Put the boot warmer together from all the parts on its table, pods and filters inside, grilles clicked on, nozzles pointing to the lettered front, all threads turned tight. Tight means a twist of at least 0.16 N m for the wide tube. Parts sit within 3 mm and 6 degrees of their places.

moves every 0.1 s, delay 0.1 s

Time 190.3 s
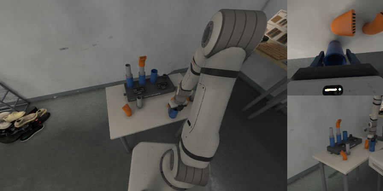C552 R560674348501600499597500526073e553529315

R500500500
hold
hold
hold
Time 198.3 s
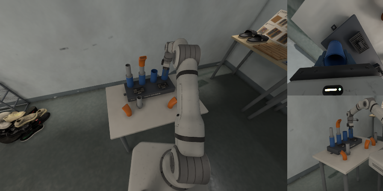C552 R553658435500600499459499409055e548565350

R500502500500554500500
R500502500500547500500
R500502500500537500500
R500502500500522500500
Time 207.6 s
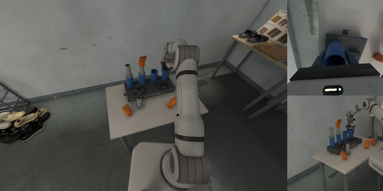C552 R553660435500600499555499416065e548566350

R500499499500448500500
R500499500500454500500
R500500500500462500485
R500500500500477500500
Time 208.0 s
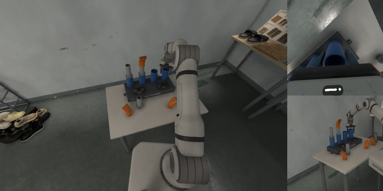C552 R553660435501600499596499472065e548566350

R500500500500491500500
hold
R500500500500501500500
R500500500500512500500
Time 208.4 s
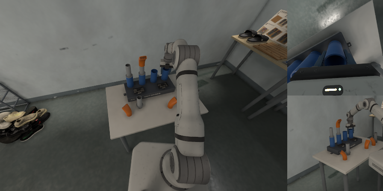C552 R553660435501600499599499487055e548566350

R500500500500527500500
R500500500500541500500
R500500500500551500500
R500500500500555500500
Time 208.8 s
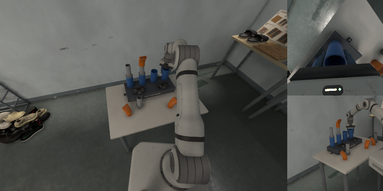C552 R553660435501600499583499444055e548566350

R500500500500556500500
R500500500500556500500
R500500500500556500500
R500500500500556500500
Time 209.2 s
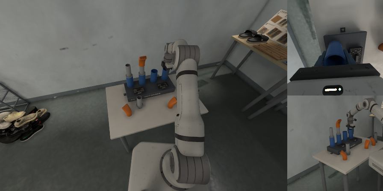C552 R553660435500600499515499401055e548566350

R500500500500556500500
R500500500500550500500
R500500500500542500500
R500500500500536500500
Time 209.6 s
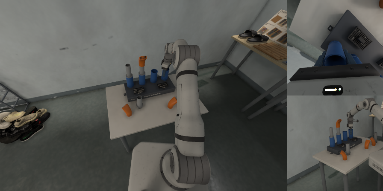C552 R553660435500600499443500418055e548566350

R500500500500533500500
R500500501500530500500
R500500501500527500500
R500500500500518500500
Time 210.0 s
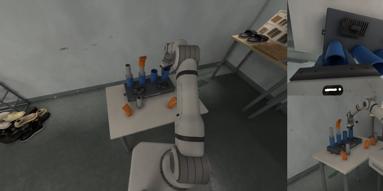C552 R553660435500600500412500452055e548566350

hold
R500500500
hold
R500500500500501500512
hold
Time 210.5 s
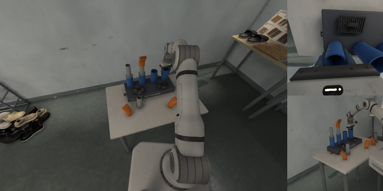C552 R553660435500600500408500461054e548566350

hold
hold
R499498500
R499485500
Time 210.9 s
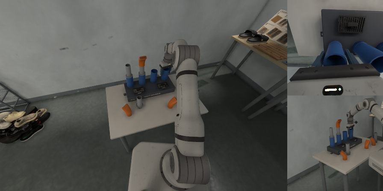C552 R553660435500600500408500462066e548566350

R500467500
R503453497500493500500
R507450493500484500500
R519460483500474500500
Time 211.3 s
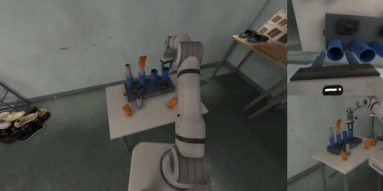C552 R554646434500600500410500456066e548561347

R531475471500467500489
R540490462500463500500
R544500458500461500500
R545508457500460499500
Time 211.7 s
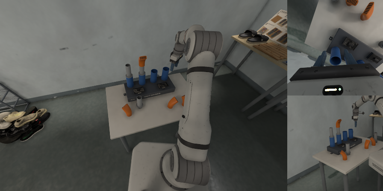C552 R567637421500600500442500418055e553548337

R545513458500459499500
R544516458499459499500
R544517458499459500500
R544518458499459500500
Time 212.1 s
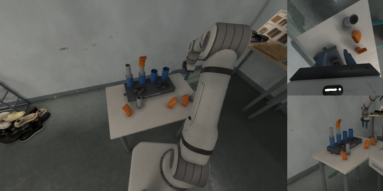C552 R586643403500600500499500400055e561539327

R543518459500460499500
R537519465500464499500
R529520472499470499500
R517514484499481500500
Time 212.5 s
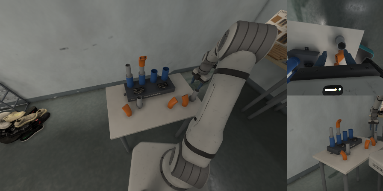C552 R602651387500600500551500414055e570537321

R506505494
hold
hold
R502514499
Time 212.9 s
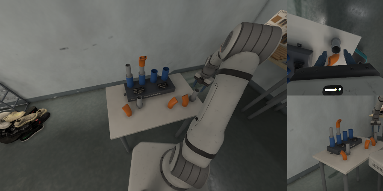C552 R605653384500600500561500421055e573537320

R504528499
R504536499
R501535500
R500526499
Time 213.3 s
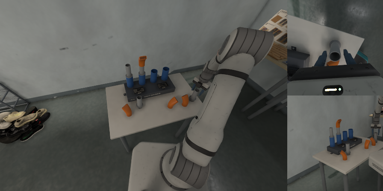C552 R607665384499600499561500421055e575542324

R500516500
R500507500
hold
hold
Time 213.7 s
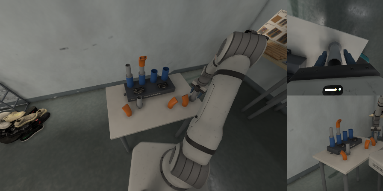C552 R607671384500600499561500421055e577546328

R500499499500500499471
hold
R500500500500500500500
hold
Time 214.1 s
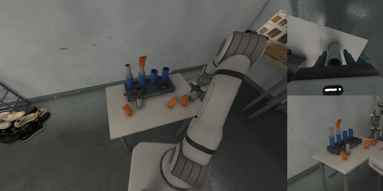C552 R607671384500600499561499421051e577546328

R500500500
hold
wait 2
R500498500
R500493500
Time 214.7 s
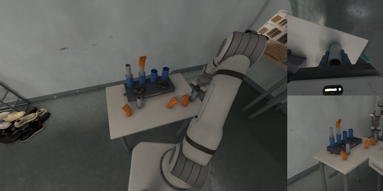C552 R606671384500600499561499421036e577546328

R500486500
R500478500
R500474500
R500475500
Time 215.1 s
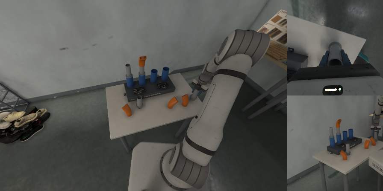C552 R606666384500600500561499421036e576543325

R500479500
R500487500
R500495500
hold
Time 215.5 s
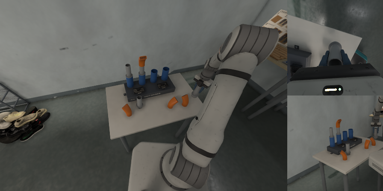C552 R606657384500600500561499421036e574539322

hold
R491484508500492500500
R481469518500483500500
R470462528500478500500
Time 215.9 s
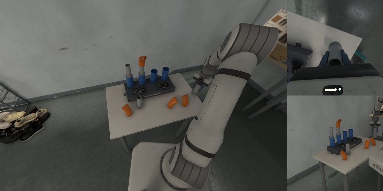C552 R604653386500600499567499426036e572538321

R463465535500476500500
R459468539500475501500
R457470540500475501500
R457472540500475500500
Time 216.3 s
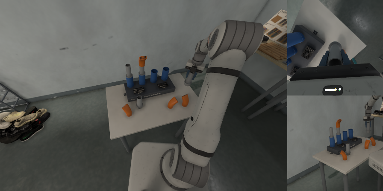C552 R589638401500600499589500454036e564537323

R457473541500474500500
R456475541500474501500
R456478541500475501500
R455483542500475500500
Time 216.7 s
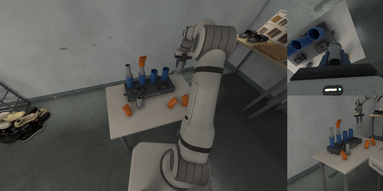C552 R570627419500600499600500490036e556542331

R457489540501476500500
R467504531501480500500
R480515519500485501500
R491513509500492501500
